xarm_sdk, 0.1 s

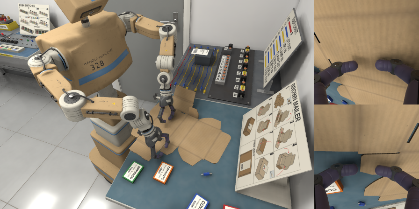R 573 -164 857, 34 18 -92, -6 98 17, 25, tips 0 -21 130, 0 21 130. L 483 -10 862, 23 -34 -91, 9 94 -33, 26, tips 0 21 130, 0 -21 130. Base. Camera 895 -563 1643, -47 55 -69, 81 59 -8
right.set_servo_cartesian([572.7, -163.8, 857.3, 169.9, 20.3, -179.9])
right.set_gripper_position(171)
right.move_thumb(0.0, -21.3, 130.0)
right.move_index(0.0, 20.7, 130.1)
left.set_servo_cartesian([483.1, -9.6, 861.8, -160.0, 14.2, 179.9])
left.set_gripper_position(175)
left.move_thumb(0.0, 21.4, 130.1)
left.move_index(0.0, -21.1, 130.3)
base.move(0.0, 0.0, 0.0)

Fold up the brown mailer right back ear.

right.set_servo_cartesian([571.9, -158.6, 853.1, 169.9, 20.3, -180.0])
right.set_gripper_position(176)
right.move_thumb(0.0, -21.7, 130.6)
right.move_index(0.0, 20.9, 130.2)
left.set_servo_cartesian([482.3, -8.3, 850.5, -159.8, 14.4, 180.0])
left.set_gripper_position(177)
left.move_thumb(0.0, 22.1, 130.4)
left.move_index(0.0, -21.2, 130.3)
base.move(0.0, -0.1, 0.0)
